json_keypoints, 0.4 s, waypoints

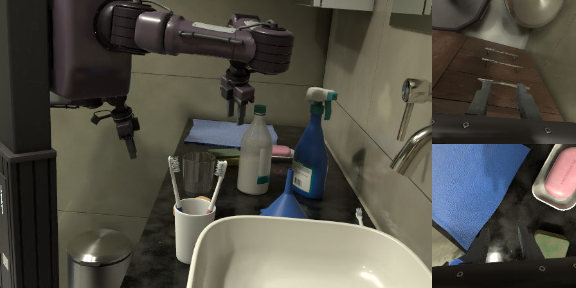R 473 -129 259, 23 24 -94, -5 -96 -26, 42. L 296 172 82, 27 -7 -96, 49 87 8, 37. Base. Camera -473 -1199 604, 61 74 -29, 78 -62 7
{"right": {"points": [444.6, -158.3, 371.8, 474.1, -99.3, 266.9, 471.0, -159.2, 250.7]}, "left": {"points": [263.2, 180.1, 197.1, 310.1, 196.4, 84.2, 282.0, 146.8, 79.8]}, "base": [0.0, 0.0, 0.000]}

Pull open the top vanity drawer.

{"right": {"points": [444.7, -157.9, 371.8, 474.2, -99.0, 266.9, 471.1, -158.8, 250.7]}, "left": {"points": [280.6, 175.8, 175.9, 353.1, 172.1, 76.6, 312.8, 138.8, 63.1]}, "base": [-0.1, 0.2, 0.000]}
